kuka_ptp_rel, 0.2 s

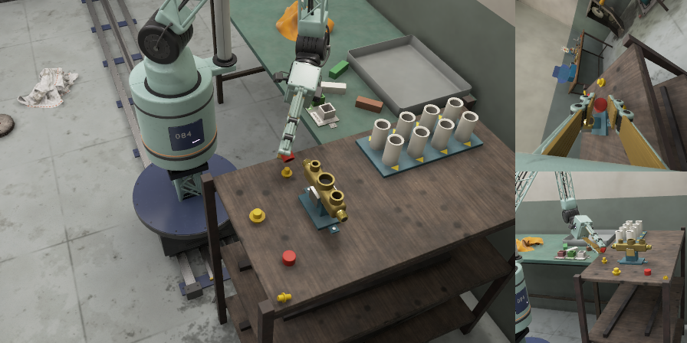R joints -51 34 143 -88 66 76, 567 173 88, 71 -58 -40, -41 11 -90, 31. Torso joints 27. Base. Camera 1404 -266 1035, -62 26 -74, 39 92 0

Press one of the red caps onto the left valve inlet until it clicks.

PTP_REL {A1 -1.59, A2 2.28, A3 -0.06, A4 -1.05, A5 3.34, A6 10.89}
GRIP(0.0)
